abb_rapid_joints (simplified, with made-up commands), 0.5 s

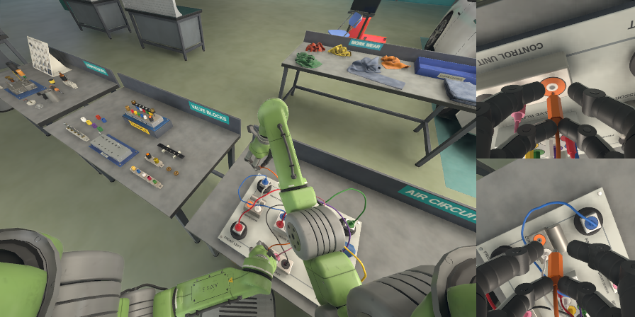R joints -15 -6 92 31 61 -145 127, 525 -61 323, 8 8 -99, 61 -79 -1, 20, tips 19 -18 147, 18 18 147, -18 9 146, -18 -10 147. L joints -73 -38 42 96 13 -97 -33, 246 -98 103, 36 -22 -91, 70 71 11, 19, tips 18 18 147, 18 -17 146, -18 -6 143, -18 10 146. Torso joints 806. Base. Camera 108 3 867, 63 2 -78, 3 -100 0
T_ROB_R: MoveAbsJ [-15.4,-6.2,92.2,30.7,60.9,-144.9,127.0], v10, fine, tool0;
T_ROB_R: g_MoveTo 19.6;
T_ROB_R: Set_thumb [18.5,-17.6,146.6];
T_ROB_R: Set_index [18.4,18.0,146.8];
T_ROB_R: Set_middle [-18.4,9.0,146.3];
T_ROB_R: Set_ring [-18.4,-10.2,146.7];
T_ROB_L: MoveAbsJ [-73.1,-37.9,42.1,95.7,12.7,-97.2,-33.4], v10, fine, tool0;
T_ROB_L: g_MoveTo 19.1;
T_ROB_L: Set_thumb [18.4,17.8,146.8];
T_ROB_L: Set_index [18.4,-17.3,146.3];
T_ROB_L: Set_middle [-18.4,-5.8,143.3];
T_ROB_L: Set_ring [-18.4,10.3,146.4];
Set_torso [805.6];
Set_base [0.0,0.0,0.0];

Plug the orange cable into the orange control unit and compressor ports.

T_ROB_R: Set_thumb [18.5,-16.9,146.6];
T_ROB_R: Set_index [18.4,17.4,146.0];
T_ROB_R: Set_middle [-20.4,1.6,143.3];
T_ROB_R: Set_ring [-21.4,-4.6,144.6];
T_ROB_L: MoveAbsJ [-72.6,-37.8,40.7,95.1,12.2,-94.1,-34.4], v30, fine, tool0;
T_ROB_L: g_MoveTo 18.6;
T_ROB_L: Set_thumb [18.4,17.7,146.1];
T_ROB_L: Set_index [18.4,-17.3,146.5];
T_ROB_L: Set_middle [-18.4,7.1,136.8];
T_ROB_L: Set_ring [-18.4,-1.2,141.6];
